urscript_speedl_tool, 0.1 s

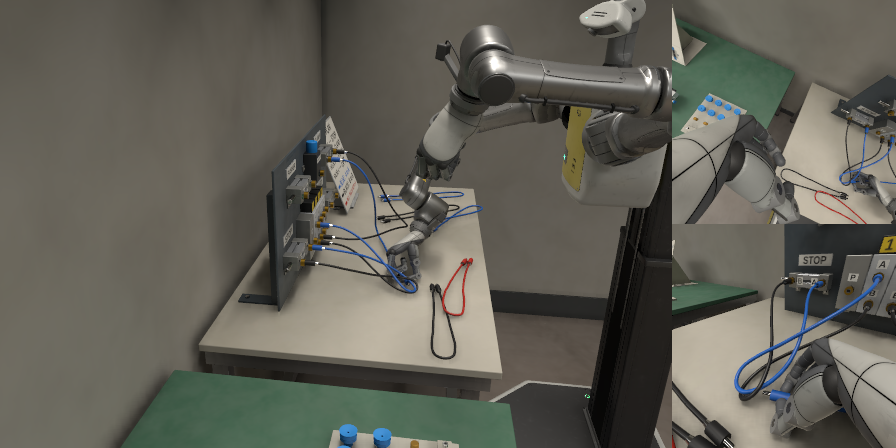R 191 756 1455, 9 83 -55, -99 1 -16, 0, tips 18 39 121, 19 62 122, 7 48 70, -11 45 62. L 193 296 1033, 24 66 71, 67 -64 38, 12, tips 16 -30 122, 18 -71 123, 6 -47 80, -11 -43 71. Base. Camera 759, 0 37 93, 100 0 0

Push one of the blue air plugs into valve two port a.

speedl(in_tool([0.043, 0.004, -0.075, -0.15, -0.01, 0.22]), a=5) # right
rq_move(255) # right
set_thumb([-0.009, -0.046, 0.030]) # right
set_index([-0.017, 0.040, 0.039]) # right
set_middle([0.000, 0.000, 0.000]) # right
set_ring([0.000, 0.000, 0.000]) # right
speedl(in_tool([0.000, 0.000, 0.000, 0.00, 0.00, 0.00]), a=5) # left
rq_move(224) # left
set_thumb([0.000, 0.000, 0.000]) # left
set_index([0.000, 0.000, 0.000]) # left
set_middle([0.000, 0.000, 0.000]) # left
set_ring([0.000, 0.000, 0.000]) # left
set_base([0.000, 0.000, 0.00])
